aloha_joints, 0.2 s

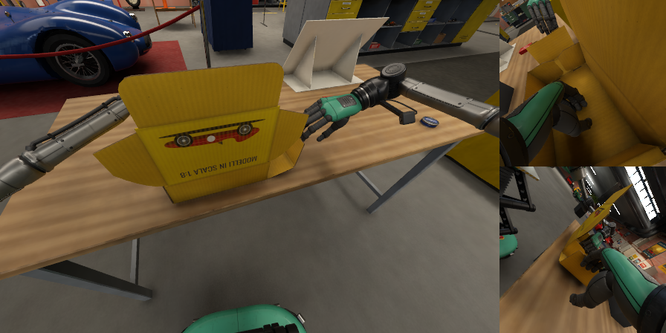R joints 98 60 -90 70 149 -82 -105, 554 -259 865, 10 40 -91, -25 90 37, 63, tips 15 8 125, 21 85 126, 4 86 125, -12 86 122, -28 88 109. L joints 77 34 -64 85 97 -77 -34, 521 51 801, -24 2 -97, -15 99 6, 24, tips 15 -27 124, 20 -67 125, 4 -66 125, -12 -65 121, -28 -70 109. Torso joints 156. Base. Head -9 35. Camera 188 -14 1191, 64 -12 -76, -15 -99 4
[1.350, 0.592, -1.117, 1.480, 1.692, -1.346, -0.587, 0.25, 0.015, -0.027, 0.124, 0.020, -0.067, 0.125, 0.004, -0.066, 0.125, -0.012, -0.065, 0.121, -0.028, -0.070, 0.109, 1.703, 1.042, -1.573, 1.224, 2.600, -1.426, -1.837, 0.65, 0.015, 0.008, 0.125, 0.021, 0.085, 0.126, 0.004, 0.086, 0.125, -0.012, 0.086, 0.122, -0.028, 0.088, 0.109, 0.156, 0.000, 0.000, 0.000, -0.150, 0.619]

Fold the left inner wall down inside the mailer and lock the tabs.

[1.343, 0.581, -1.132, 1.456, 1.694, -1.363, -0.591, 0.29, 0.015, -0.026, 0.124, 0.020, -0.067, 0.125, 0.003, -0.072, 0.128, -0.013, -0.075, 0.124, -0.028, -0.069, 0.109, 1.737, 1.005, -1.553, 1.287, 2.598, -1.413, -1.670, 0.65, 0.015, 0.008, 0.125, 0.021, 0.085, 0.126, 0.004, 0.086, 0.125, -0.012, 0.086, 0.122, -0.028, 0.088, 0.109, 0.155, 0.000, 0.000, 0.000, -0.150, 0.619]
